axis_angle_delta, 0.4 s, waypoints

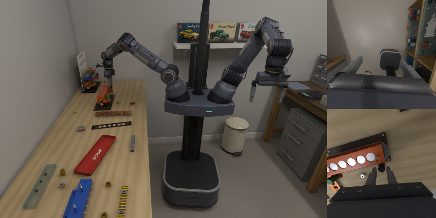R -154 -684 118, 0 0 -100, -100 0 0, 27. L 494 236 322, 0 0 -100, 0 -100 0, 110. Base. Camera 1326 -164 697, -88 -6 -47, -7 100 1

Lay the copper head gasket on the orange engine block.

right position: 5.6 1.9 4.4; rotation: -0.69 0.63 -0.36 0.2; gripper: 6.2
left position: 0.0 0.1 0.0; rotation: -0.98 -0.20 0.02 0.1
base: 0.0 0.0 0.0
